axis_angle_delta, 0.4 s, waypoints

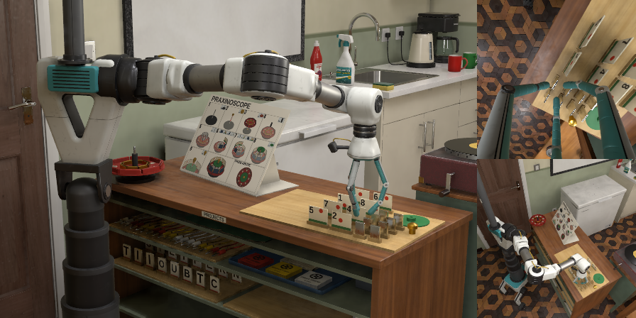R 133 -744 906, 0 0 -100, 90 -43 0, 33, tips 0 -23 199, 19 12 199, -20 12 200. Base. Camera -1827 -902 1543, 94 24 -25, 24 -97 0

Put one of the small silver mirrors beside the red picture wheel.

position: -0.1 -0.1 -0.5; rotation: -0.86 0.44 -0.25 0.3; gripper: 3.3; thumb: 0.0 -0.1 0.0; index: 0.0 0.0 0.0; middle: -0.1 0.0 0.0
base: 0.0 0.0 0.0
